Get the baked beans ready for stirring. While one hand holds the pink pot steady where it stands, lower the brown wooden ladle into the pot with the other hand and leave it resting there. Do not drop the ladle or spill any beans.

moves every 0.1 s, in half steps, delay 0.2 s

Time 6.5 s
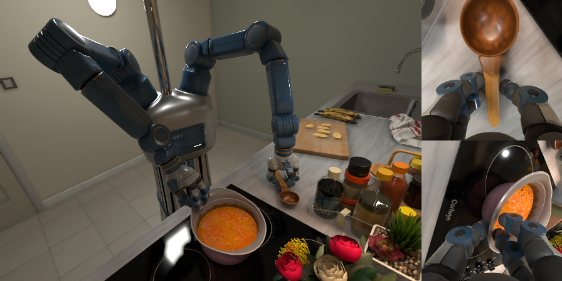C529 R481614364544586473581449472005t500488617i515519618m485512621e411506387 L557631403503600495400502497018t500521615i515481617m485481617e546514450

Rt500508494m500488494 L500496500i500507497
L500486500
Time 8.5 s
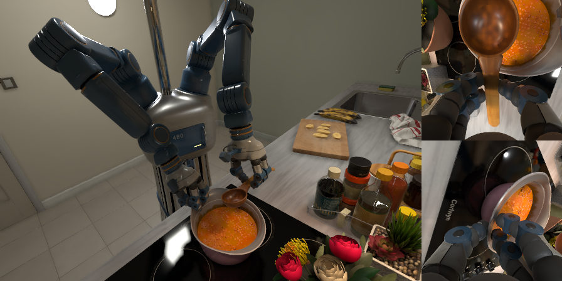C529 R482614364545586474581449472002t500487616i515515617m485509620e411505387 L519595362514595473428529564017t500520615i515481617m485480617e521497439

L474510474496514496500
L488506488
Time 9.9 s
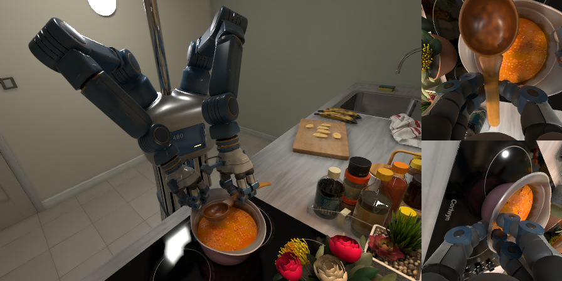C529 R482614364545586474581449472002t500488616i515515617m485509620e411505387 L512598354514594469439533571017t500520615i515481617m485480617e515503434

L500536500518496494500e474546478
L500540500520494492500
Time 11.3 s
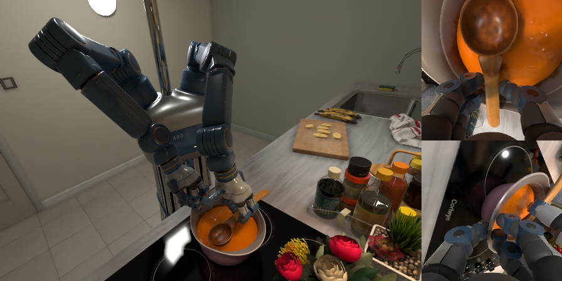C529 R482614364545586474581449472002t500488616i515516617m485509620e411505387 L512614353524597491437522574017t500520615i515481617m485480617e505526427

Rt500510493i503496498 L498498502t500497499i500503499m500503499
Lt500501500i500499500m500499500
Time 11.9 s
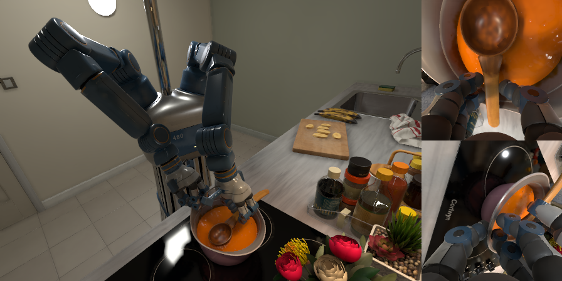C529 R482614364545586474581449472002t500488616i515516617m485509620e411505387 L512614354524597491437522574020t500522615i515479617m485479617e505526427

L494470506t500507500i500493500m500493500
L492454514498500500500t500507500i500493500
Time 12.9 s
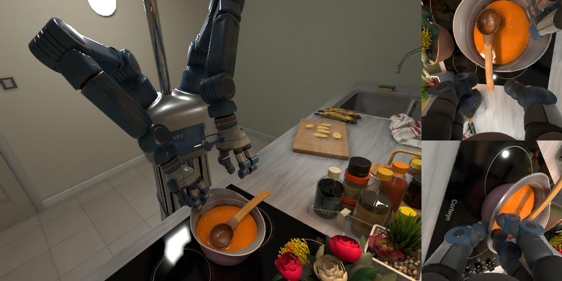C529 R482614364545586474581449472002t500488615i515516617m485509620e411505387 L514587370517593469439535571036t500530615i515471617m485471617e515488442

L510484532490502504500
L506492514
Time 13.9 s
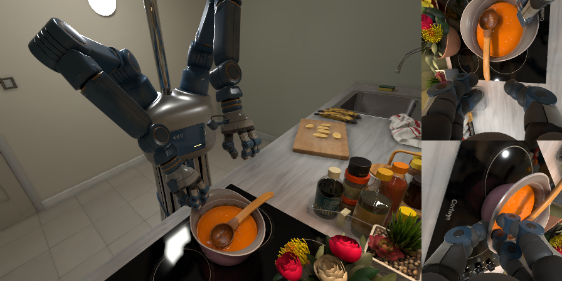C529 R481614364545586474581449472002t500488615i515516617m484509620e411505387 L517582379514590459440540569036t500530615i515471617m485471617e515475452

R498498502t500498500i500502500m500503498
Rt500498500i500503500m500502497
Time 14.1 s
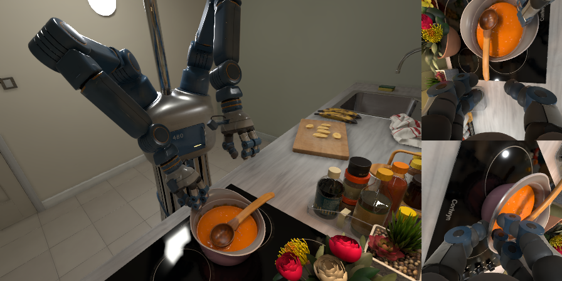C529 R481613364545586474581449472004t500487616i514516617m484510621e411505387 L517582379514590459440540569036t500530615i515471617m485471617e515475452

R496496502t500496500i500504500m500506498
R492488504t500490500i501511500m500514498e486494502
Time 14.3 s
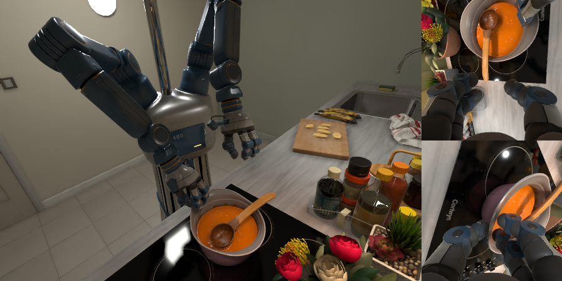C529 R481613364544586474582449472006t500486616i514517617m484512620e411505387 L517582379514590459440540569036t500530615i515471617m485471617e515475452

R486476508t500486500i501515500m501517499e480482506
R476458514498500502500t500485500m501515499
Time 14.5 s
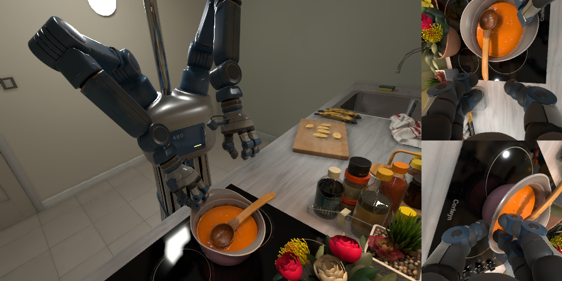C529 R481613364544586474582450472010t500484616i514519617m484513618e411505387 L517582379514590459440540569036t500530615i515471617m485471617e515475452

R462440520498502504500i500508500m500511500
R448430528494508512500i500502500
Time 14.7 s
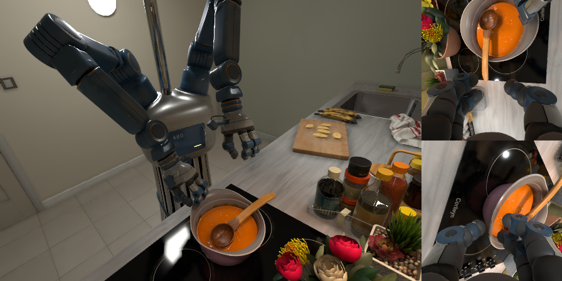C529 R479610365544586474582450472025t500477616i515527617m485522617e409503388 L517582379514590459440540569036t500530615i515471617m485471617e515475452

R438424532490512520500
R434430532490512524500
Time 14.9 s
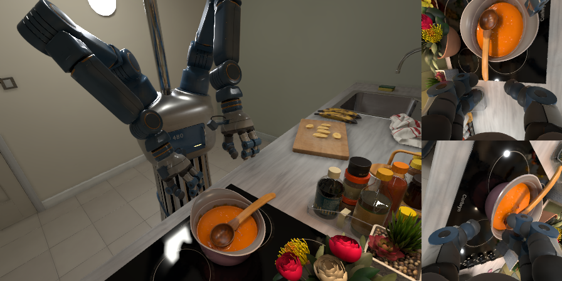C529 R474603368542587472582451471038t500470616i515532617m485528617e407496390 L517582379514590459440540569036t500530615i515471617m485471617e515475452

R436442528490512522500m500501500e500424558
R446458522492510518500e494448546
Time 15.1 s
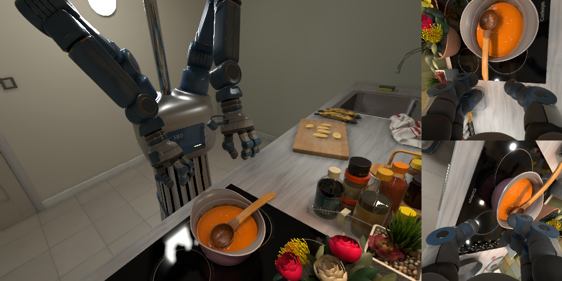C529 R467594371533588466585457469040t500468616i515531617m485530617e406485396 L517582379514590459440540569036t500530615i515471617m485471617e515475452

R460472516496506512500
R478484508498504508500
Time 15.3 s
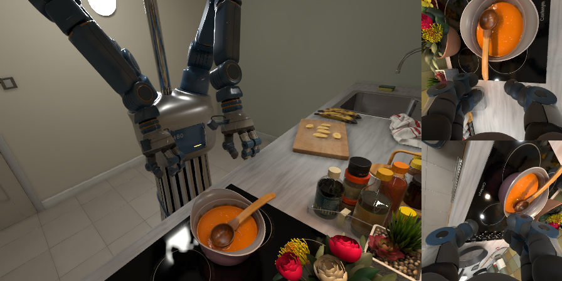C529 R461589374525589462587462467040t500468616i515531617m484530617e407476403 L517582379514590459440540569036t500530615i515471617m485471617e515475452

hold
R498500502
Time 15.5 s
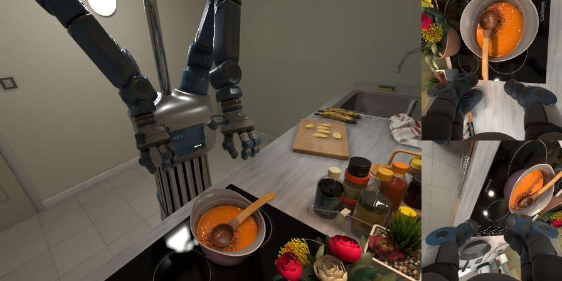C529 R457586376521589461587465466040t500468616i515531617m484531617e406472407 L517582379514590459440540569036t500530615i515471617m485471617e515475452

hold
hold
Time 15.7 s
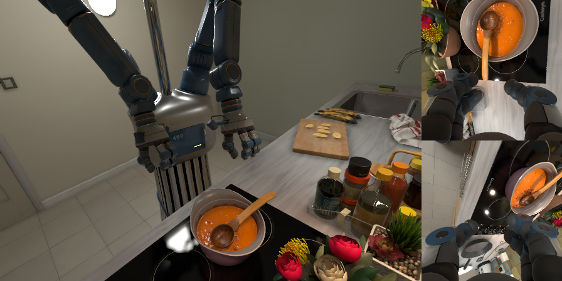C529 R457586376520590460587466466040t500468616i515531617m484531617e406471408 L517582379514590459440540569036t500530615i515471617m485471617e515475452

hold
L500500502
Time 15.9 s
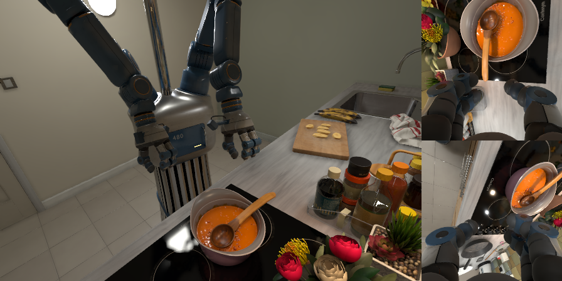C529 R456586376519590460587466466040t500468616i515531617m484531617e406471408 L517582379514590459440540569036t500530615i515471617m485471617e515475452

hold
hold
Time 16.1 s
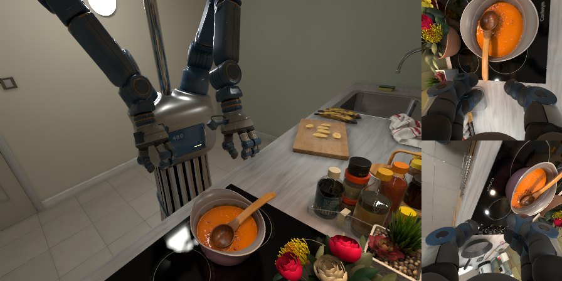C529 R456586376520590460587466466040t500468616i515531617m484531617e406471408 L517582379514590459440540569036t500530615i515471617m485471617e515475452

hold
hold
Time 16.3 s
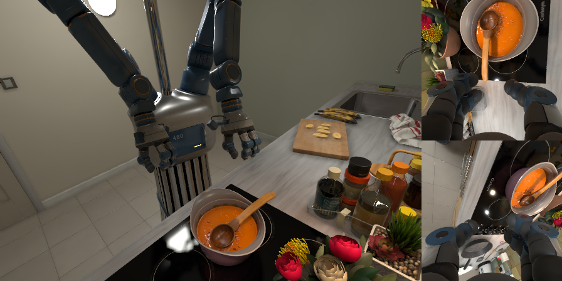C529 R456586376519590460587466466040t500468616i515531617m484531617e406471408 L517582379513590459440540569036t500530615i515471617m485471617e515475452

hold
hold
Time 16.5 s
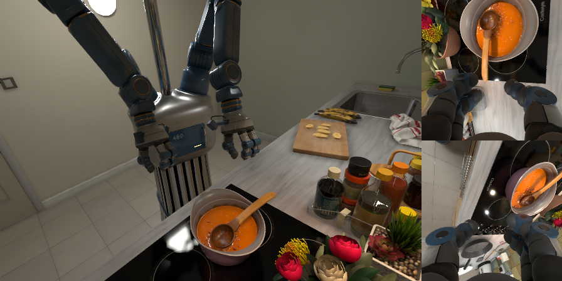C529 R456586376520590460587466466040t500468616i515531617m484531617e406471408 L517582379514590459440540569036t500530615i515471617m485471617e515475452

hold
hold
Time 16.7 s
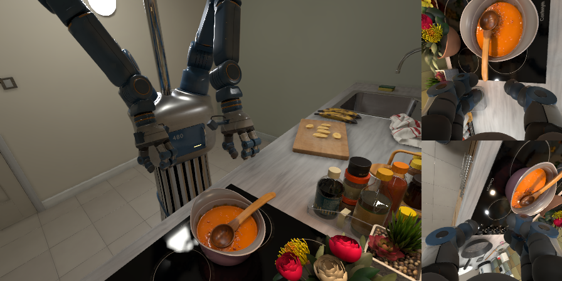C529 R456586376520590460587466466040t500468616i515531617m484531617e406472408 L517582379514590459440540569036t500530615i515471617m485471617e515475452

hold
hold
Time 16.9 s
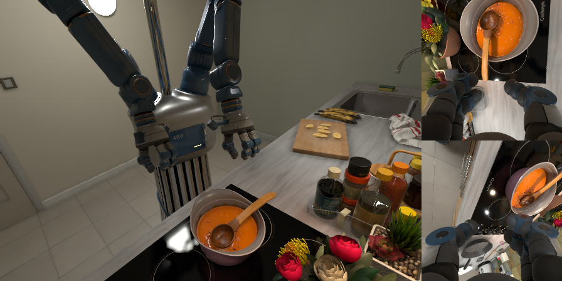C529 R456586376520590460587466466040t500468616i515531617m484531617e406472408 L517582379514590459440540569036t500530615i515471617m485471617e515475452

hold
hold
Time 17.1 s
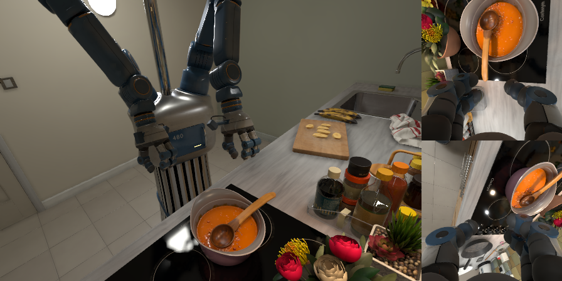C529 R456586376520590460587466466040t500468616i515531617m484531617e406472408 L517582379514590459440540569036t500530615i515471617m485471617e515475452

hold
hold
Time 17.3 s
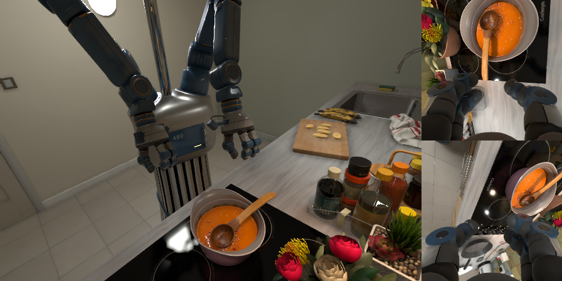C529 R456586376520590460587466466040t500468616i515531617m485531617e406472408 L517582379514590459440540569036t500530615i515471617m485471617e515475452

hold
hold
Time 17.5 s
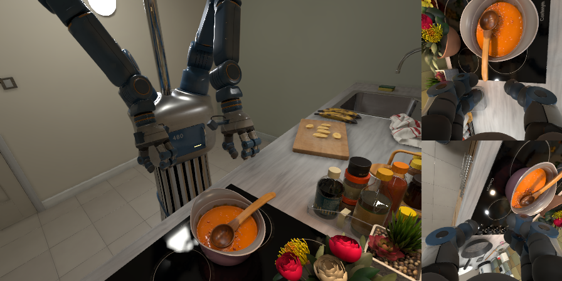C529 R456586376520590460587466466040t500468616i515531617m484531617e406472408 L517582379514590459440540569036t500530615i515471617m485471617e515475452

hold
hold
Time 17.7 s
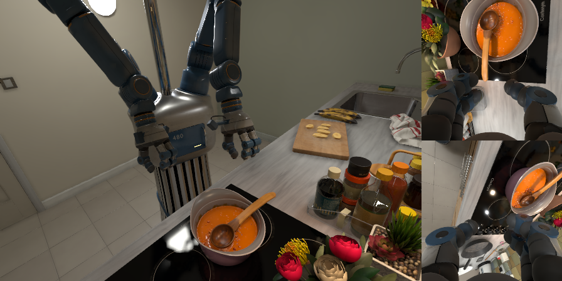C529 R456586376520590460587466466040t500468616i515531617m484531617e406472408 L517582379514590459440540569036t500530615i515471617m485471617e515475452

hold
hold
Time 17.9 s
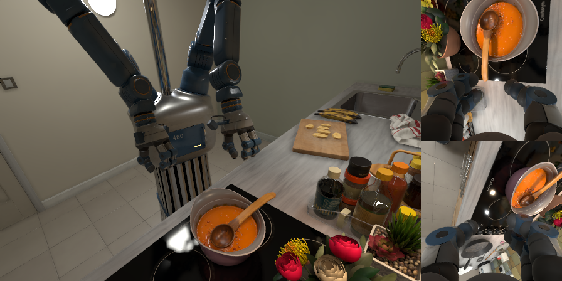C529 R456586376520590460587466466040t500468616i515531617m484531617e406472408 L517582379514590459440540569036t500530615i515471617m485471617e515475452

hold
hold
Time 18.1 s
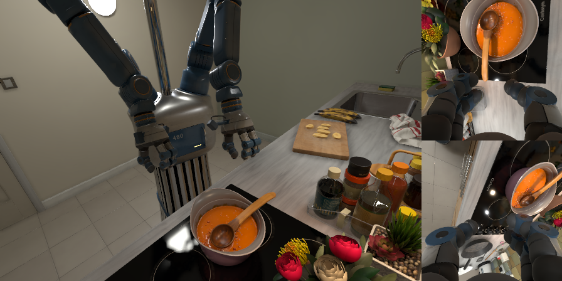C529 R456586376520590460587466466040t500468616i515531617m484531617e406472408 L517582379514590459440540569036t500530615i515471617m485471617e515475452

hold
hold
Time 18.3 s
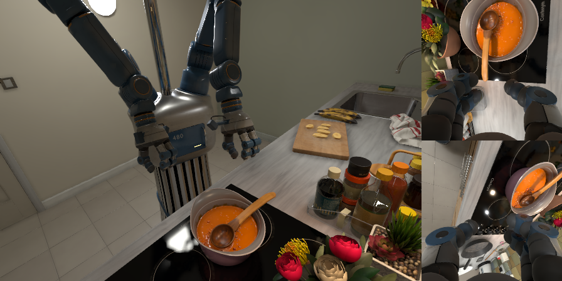C529 R456586376520590460587466466040t500468616i515531617m484531617e406472408 L517582379514590459440540569036t500530615i515471617m485471617e515475452

hold
hold
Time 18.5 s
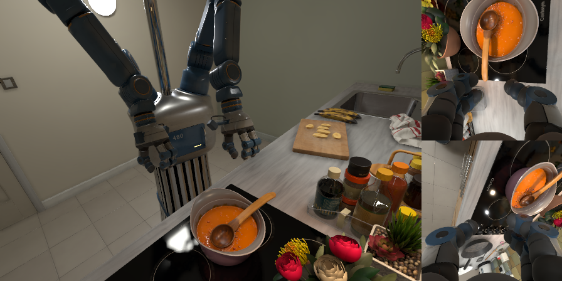C529 R456586376520590460587466466040t500468616i515531617m484531617e406472408 L517582379514590459440540569036t500530615i515471617m485471617e515475452

hold
hold
